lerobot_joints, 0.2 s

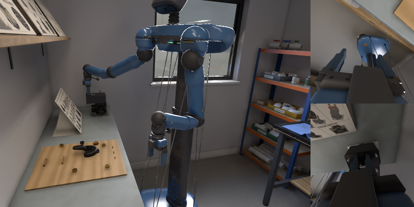R joints 73 57 38 1 -95 -54, 267 -834 1058, 1 -1 -100, -32 -95 0, 20. L joints 5 -20 131 0 -111 -5, 300 234 954, 0 0 -100, 0 -100 0, 94. Torso joints 789. Base. Camera 880 945 1541, -59 -75 -30, -80 60 4
{"right_j1.pos": 73.3, "right_j2.pos": 57.2, "right_j3.pos": 38.4, "right_j4.pos": 0.5, "right_j5.pos": -95.1, "right_j6.pos": -54.3, "right_grip.pos": 22, "left_j1.pos": 4.7, "left_j2.pos": -20.2, "left_j3.pos": 130.9, "left_j4.pos": -0.1, "left_j5.pos": -110.6, "left_j6.pos": -4.5, "left_grip.pos": 100, "t1.pos": 788.9, "forward.pos": 0.0, "left.pos": 0.0, "turn_left.pos": 0.0}

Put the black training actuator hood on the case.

{"right_j1.pos": 73.1, "right_j2.pos": 56.3, "right_j3.pos": 43.4, "right_j4.pos": 0.5, "right_j5.pos": -99.3, "right_j6.pos": -54.1, "right_grip.pos": 42, "left_j1.pos": 4.8, "left_j2.pos": -20.2, "left_j3.pos": 130.9, "left_j4.pos": -0.1, "left_j5.pos": -110.6, "left_j6.pos": -4.6, "left_grip.pos": 100, "t1.pos": 788.8, "forward.pos": 0.0, "left.pos": 0.0, "turn_left.pos": 0.0}
